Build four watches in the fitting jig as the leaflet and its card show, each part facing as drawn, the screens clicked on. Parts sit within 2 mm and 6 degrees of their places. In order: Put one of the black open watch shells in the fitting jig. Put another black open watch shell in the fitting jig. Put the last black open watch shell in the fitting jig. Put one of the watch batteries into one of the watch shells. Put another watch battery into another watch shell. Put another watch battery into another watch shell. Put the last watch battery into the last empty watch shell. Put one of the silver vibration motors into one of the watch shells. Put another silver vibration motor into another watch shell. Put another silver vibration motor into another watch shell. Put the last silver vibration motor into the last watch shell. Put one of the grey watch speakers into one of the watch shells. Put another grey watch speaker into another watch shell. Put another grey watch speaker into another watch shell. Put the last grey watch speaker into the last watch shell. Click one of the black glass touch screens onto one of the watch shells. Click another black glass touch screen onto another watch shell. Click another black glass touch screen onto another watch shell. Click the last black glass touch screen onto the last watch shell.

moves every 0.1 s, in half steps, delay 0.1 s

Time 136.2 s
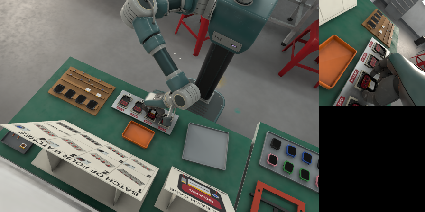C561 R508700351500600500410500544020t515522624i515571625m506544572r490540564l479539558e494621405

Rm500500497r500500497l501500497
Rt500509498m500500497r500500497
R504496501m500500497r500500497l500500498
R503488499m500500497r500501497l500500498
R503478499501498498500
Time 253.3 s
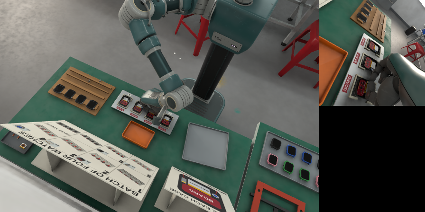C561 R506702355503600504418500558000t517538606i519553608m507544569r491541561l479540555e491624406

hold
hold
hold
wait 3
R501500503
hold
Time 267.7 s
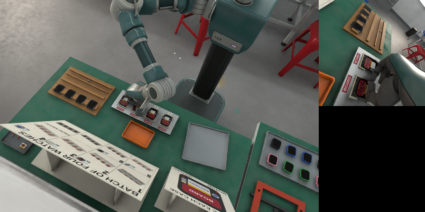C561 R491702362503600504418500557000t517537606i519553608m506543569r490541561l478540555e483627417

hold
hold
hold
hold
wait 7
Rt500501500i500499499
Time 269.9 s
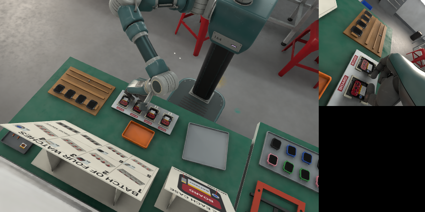C561 R492698363500600500415500552003t517534606i518560608m506543572r490541564l478540558e482624420

R494494505500498500500t500499500i500501500m500500502r500499501l501499501
R481490513500494500500r500499501
R459488525500492500500
R439490535499492502500
R424494543499492502500
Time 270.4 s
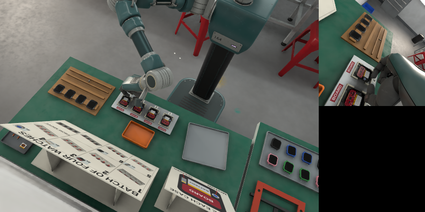C561 R485696367500600500412500548005t517533606i518562608m506543574r490540566l479539559e479624425

R414496549500492500500
R409498551500492500500e480500578
R409498551499492502500e484506572
R414498549501492503500e486512571
R418502548499494502500e490514566
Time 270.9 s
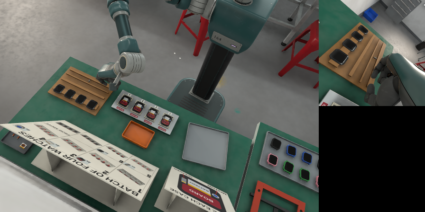C561 R461696380500600500409500541005t517533606i518562608m506543574r490540566l479539559e473624446

R426506544499494502500
R436510537499492502500
R449518528500492500500e494530540
R461524524500492500500e494532532
R474524517499492502500e497522524
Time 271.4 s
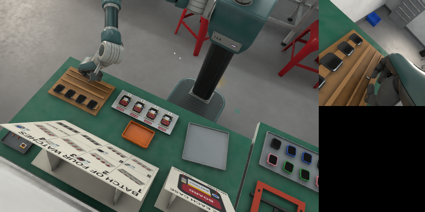C561 R443700390501600500406501535005t517533606i518562608m506543574r490540566l479539559e471629460

R484518510499492502500e498512512
R492510506501494503500e499510510
R497504503e499506502
hold
hold
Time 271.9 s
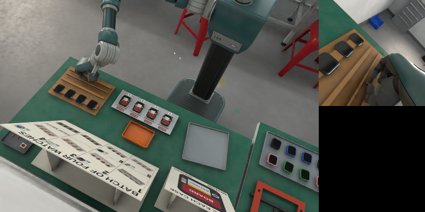C561 R439703392500600501405499530005t517533606i518562608m506543574r490540566l479539559e470633464

hold
R504498501
hold
R502502501
R502508501
R501510503
R501510503
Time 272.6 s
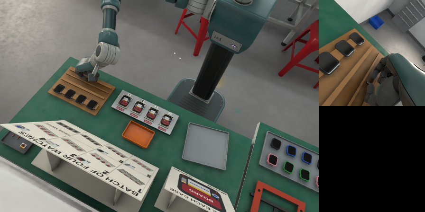C561 R439705392499600501405499530005t517533606i518562608m506543574r490540566l479539559e470633464

R501510503498500499500
R504508501
R502498501500500500500
hold
hold
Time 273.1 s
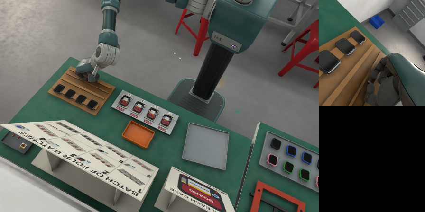C561 R439706392500600500405500530005t517533606i518562608m506543574r490540566l479539559e470634464

R504498501
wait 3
Rt500503500i500497500
Rt500505500i500495500
Ri500495500
Ri501495500
Ri501495500
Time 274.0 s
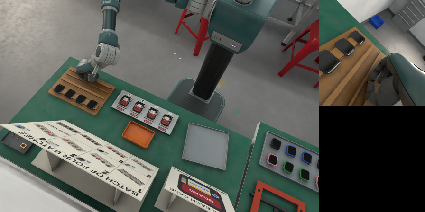C561 R439706392500600500405500530000t518537606i518557608m506543574r490540566l479539559e470634464

Rt500501500i501495500
Rt500502500i500496499
Rt500503500
Rt500504500
Rt500500499
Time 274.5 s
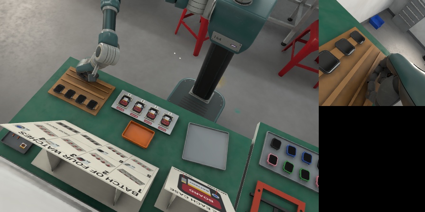C561 R439706392500600500405500530000t517540607i519552608m506543574r490540566l479539559e470634464

Rt501502498i501497498m500500498r500500498l500500499
Ri501496498m500500497r500500497l500500498
Rt500502499m500500497r500500497l500500497
Ri500498499m500500498
Rt500500499i500501500m500500499l501500500
Rt500496500i499506500m500500502r500500502l501500502
Rt500493501i499510500l500500502
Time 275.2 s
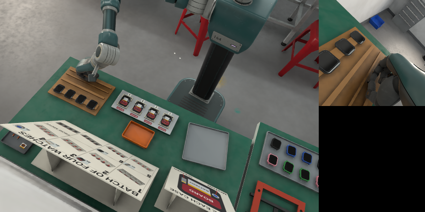C561 R439706392500600500405500530000t517539606i519552608m506543571r490540563l479539557e470634464

Rt500494501m500500502r500500502l500500502
Rm500500502r500500502
R502496501
R502494501
R504490501
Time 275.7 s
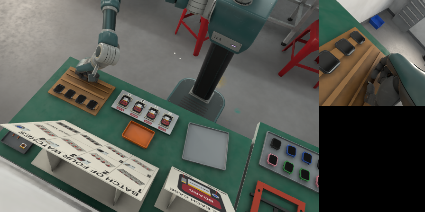C561 R439706392500600500405500530004t518533607i518561608m506543574r490540566l479539559e470634464

R504484501
R502480501
R502480501
R502482501
R503488499
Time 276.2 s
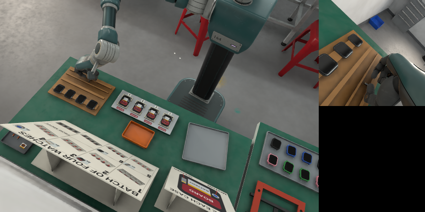C561 R439702392500600500405500530005t518533607i518561608m506543574r490540566l479539559e470633465

hold
R502498501
hold
R502500501500502500500
R503510499500512500500
R503520497500522500500
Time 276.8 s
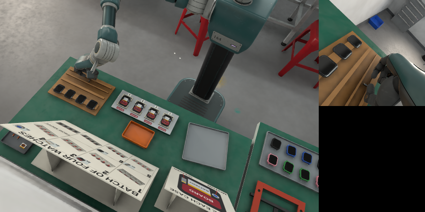C561 R439701392500600500405500532005t518533607i518561608m506543574r490540566l479539559e470632465

R503520497500520500500
R504512501500512500500
R504504501
hold
hold
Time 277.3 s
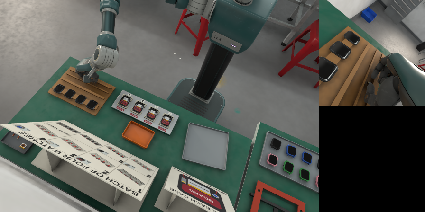C561 R439705391500600500410500543005t518533607i518561608m506543574r490540566l479539559e470633460

R502502501
R502504501
R502506501
R502504501
R502504501
hold
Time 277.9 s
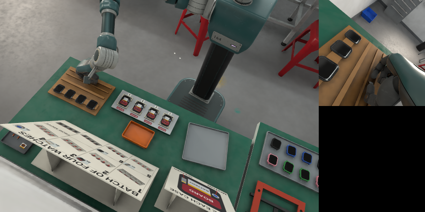C561 R439706391500600500410500543005t518533607i518561608m506543574r490540566l479539559e470634460

R504502501
R504504501
R502504501
R502502501
R502498501
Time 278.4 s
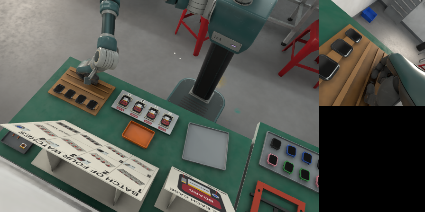C561 R439707391500600500410500543005t517533607i518561607m506543574r490540566l479539559e470634459

Rt500501500i499500501
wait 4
Rt500504500i501495500
hold
Ri501495500
Ri500495500
Rt500501500i500495500
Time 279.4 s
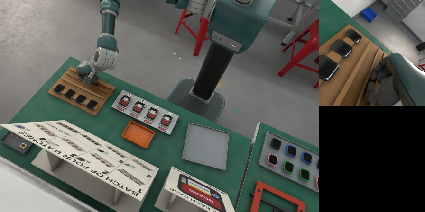C561 R439707391500600500410500543000t518537607i519556608m506543574r490540566l479539559e470634459

Rt500502500
Rt500499499i500499499
Rt500500498i500498498m500501498r500501498l500500499
Rm500500497r500500497l500500498
R502496501t500502499i500497499m500500497r500500497l501500497
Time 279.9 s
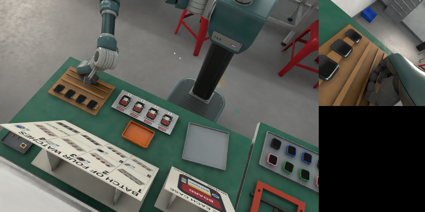C561 R439707391500600500410500543000t518537606i519553608m506543574r490540566l479539559e470634459

R502492501m500500497r500500497
R505486504l500501498
R508482509m500500498r500501498
R512482516500502500500
R518488524
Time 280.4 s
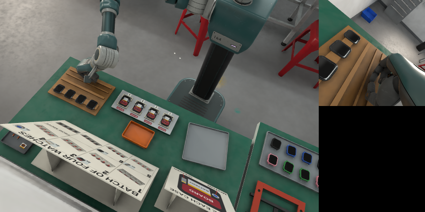C561 R439705392500600500410500543000t518537606i519552608m507544569r490540561l479540556e470633461

R522494532
R523500534
R520506529
R517512520
R511514512
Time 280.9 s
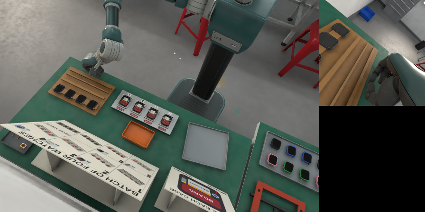C561 R444704400500600500410500544000t517537606i519552608m507543569r490541561l478540555e470635469

R505514506
R504510501
hold
R502498501
hold
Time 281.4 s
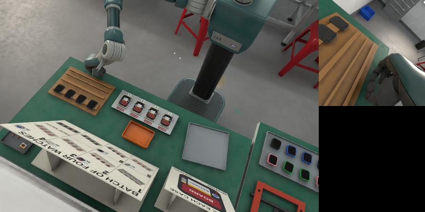C561 R445708401500600500410500543000t517537606i519552608m507543569r490541561l478540555e470636470

R502498501
R502500501
R502504501
R502508501
R502506501
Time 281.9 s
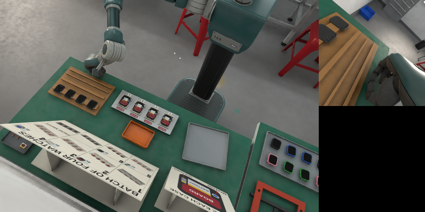C561 R445708401500600500410500543000t517537606i519552608m507543569r490541561l478540555e470636470

R502504501
R502498501
hold
hold
hold
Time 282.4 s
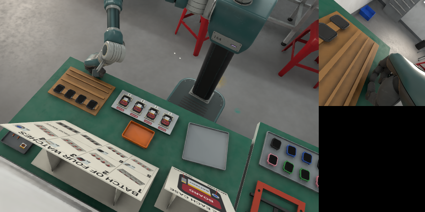C561 R445709401500600500410500543000t517537606i519552608m507543569r490541561l478540555e470636469

hold
hold
hold
Rt501502500i500499499
Rt500501500i500499500
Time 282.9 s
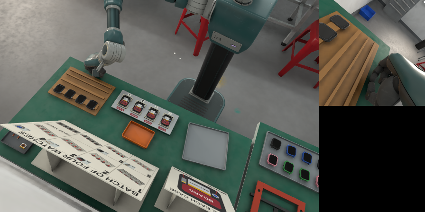C561 R445709401500600500410500543000t517537606i519552608m507543569r490541561l478540555e470636469

Rt500499500i500501500
Rt500498500
Rt500497500i500503500
Rt500497500i499507500m500500502r500500502l500500502
R504498501t500499500m500499503
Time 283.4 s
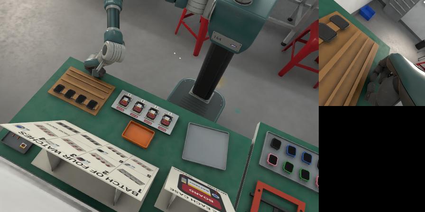C561 R445709401500600500410500543000t517535606i519553608m507543569r490541561l478540555e470636469

Rt500501500m500500504r500500502
R502496501r500500502l500500502
R502486501m500500502r500500502
R502478501m500500502r500500502
R504484501l501499501
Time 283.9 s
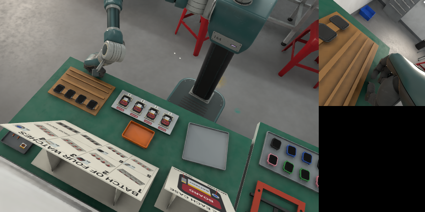C561 R445708401500600500410500543002t517535606i518560608m507543573r490541564l478540558e470636470

hold
R503498499
hold
hold
hold
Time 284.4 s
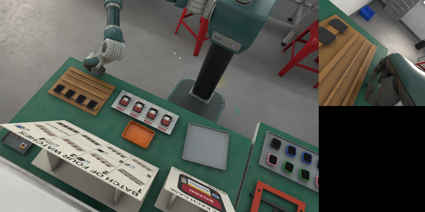C561 R445706401500600500410500543003t517534606i518560608m507543574r490541565l479539559e470635470

Rt500499500i500501500
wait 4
R504498501
hold
hold
R504498501495502503500
R505498504486502506500
R505500506476502511500
R504500508471502514500
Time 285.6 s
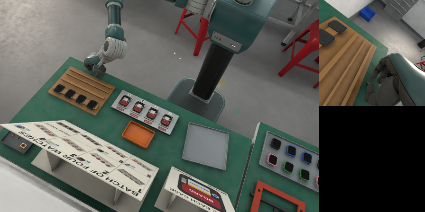C561 R445706401497600493410501544003t517534606i518561608m507543574r490541565l479539559e471636472

R505500506469502513500
R505498506466500515500
R505500506466500515500
R506500506466502515500
R505502506466502515500
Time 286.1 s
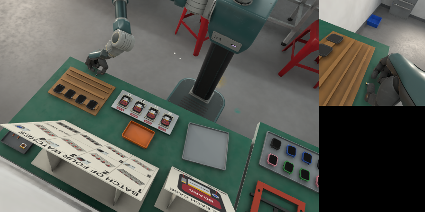C561 R445706402485592464411503545003t517534606i518561608m507543574r490541565l479539559e474642487

R505502506466502515500
R505502504474502511500
R506498502486500506500
hold
hold
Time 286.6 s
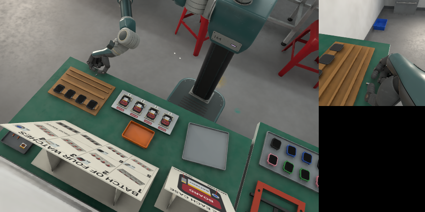C561 R446706402476580445411505545003t517534606i518561608m507543574r490541565l479539559e477646496

R502500501
hold
hold
hold
hold
R504498501
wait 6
R499504497
R495510494
R497510495500498500500
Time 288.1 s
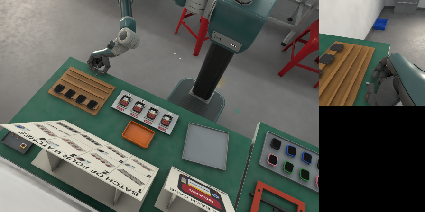C561 R446706402476580445411505545003t517534606i518561608m507543574r490541565l479539559e477646496

R501508498
R502506501500498500500
R502504501
R502502501
hold
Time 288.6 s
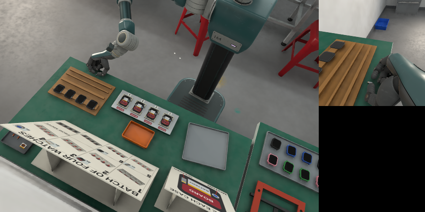C561 R445709401477580444410505544003t517534606i518560608m507543574r490541565l479539559e477646495

hold
Rt500503500i500498500
Rt500505500i500496500
Ri500496500
Ri500496500
Ri500496501
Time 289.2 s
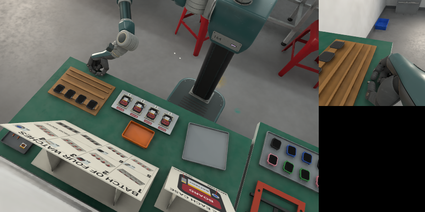C561 R445709401477580444410505544000t517538606i519557607m507543574r490541565l479539559e477646495

Rt500501500i500496501
Ri500498500
Rt500501499i500499499m500500499l500500499
Rm500500497r500500498l500500498
Rt501502499i501497499r500500497l500500497
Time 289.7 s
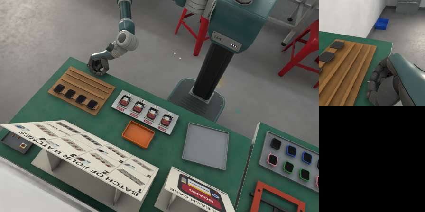C561 R445709401477580444410505544000t517539606i519554608m507543574r490541565l479539559e477646495

Rm500500497
Rm500500497r500500497l500501498
Ri500498499
Rm500501498
R503496499
R502492501
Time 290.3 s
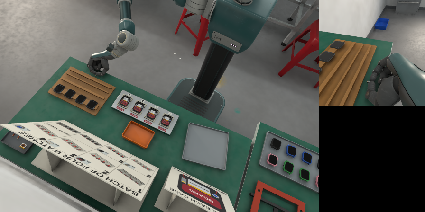C561 R445709401477580444410505544000t518538606i519554608m507543569r490541561l478540555e477646495

R502484501
R502480501501500498500
R506476495508500496500
R510472488512502495500
R519468479517502493500
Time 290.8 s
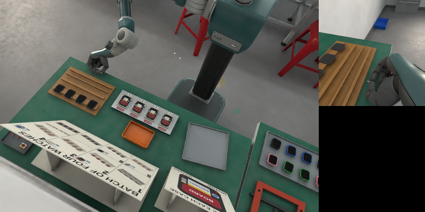C561 R445705401479582446410505544000t518538607i519554608m507544568r490541561l478540555e477645495

R528468469521504492500
R543474455521504492500
R555482444519504491500
R560490443522502490500
R555496446522502490500
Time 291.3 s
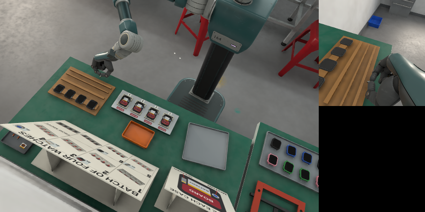C561 R454699392483591462412504547000t518538607i519554608m507544568r490541561l478540555e471639477

R551498451520504489500
R548498454520504489500
R543500457520504489500
R538500459520502489500e509482423
R534500465520502489500e511486430
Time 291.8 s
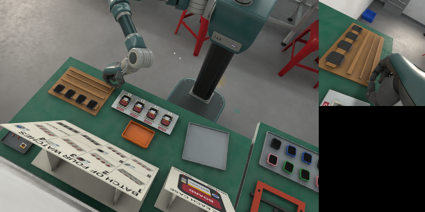C561 R467698379491598481414502551000t518538607i519554608m507544568r490541561l478540555e470634451

R530500470520502489500e514490433
R529504473520502489500e518486436
R524504476518504491500e517486445
R521502479513502493500e516488455
R517504484508502494500
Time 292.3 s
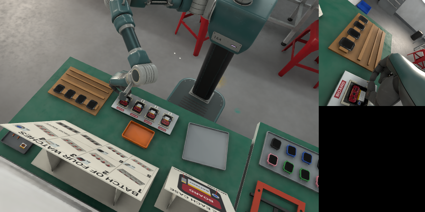C561 R475699371500600500416500554000t518538607i519554608m507544568r490541561l478540555e475630434

R512502489
R508500494e506494487
hold
R504498499
hold
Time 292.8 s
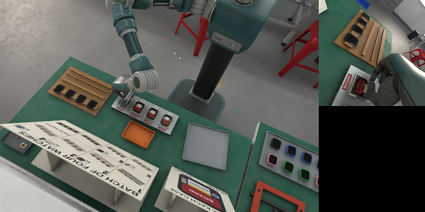C561 R478700369503600503416501554000t518538607i519554608m507544568r490541561l478540555e477628429

hold
hold
R502500501502498501500
R501502503502496501500
R501504503499496502500
R504504501
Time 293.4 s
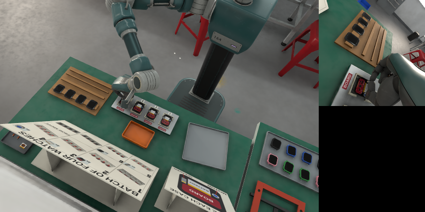C561 R478700369503600504415500553000t518538607i519554608m507544568r490541561l478540555e477628429

R502502501
R499500502
hold
R499500502
hold
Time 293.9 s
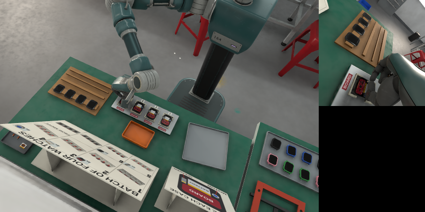C561 R477701369502600503415500552000t518538607i519554608m507544568r490541561l478540555e476629429

hold
R502502501
R502504501
hold
hold
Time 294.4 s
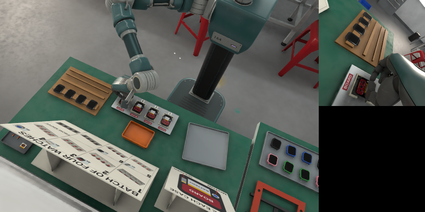C561 R477702369502600504415500552000t518538607i519554608m507544568r490541561l478540555e476629429

R502500501
hold
hold
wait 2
Rt500501499i500499499
Rt500501500i500499500
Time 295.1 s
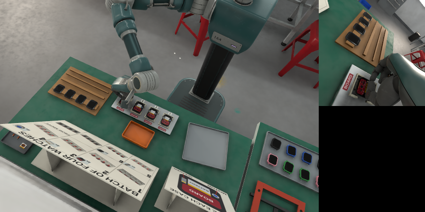C561 R477702369502600503415500552000t518538607i519554608m507544568r490541561l478540555e476629429

R502496501t500499500i500501500
R502492501t500498500i500502500
R505486504497500501500t500499500i500501500
R508476507494498505500t500496500i499505500m500500502r500500502l500500501
R508476509494498505500i499505500m500499503l500499502
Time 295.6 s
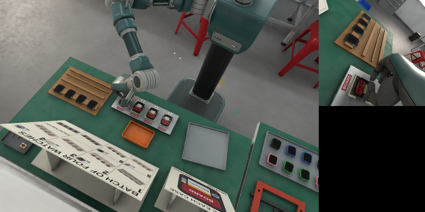C561 R477700370501600502415500552000t518537607i519555608m507544568r490541561l478540555e476628430

Rm500499504l500499503
Ri500502500r500500502
Rm499500502
Rm499500502r500500502l501500501
R493496502t500494501i499505500r500500502
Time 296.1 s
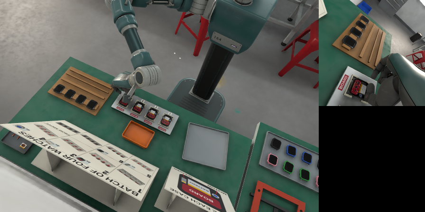C561 R478698370500600500414500552003t518534607i518560608m506543573r491541564l478539559e476627432

R475494505t499490501i498511500
R451492508500498500500t499487501i498514500
R429494512500496500500t499490501
R414498515t499494499
R402500518499498502500
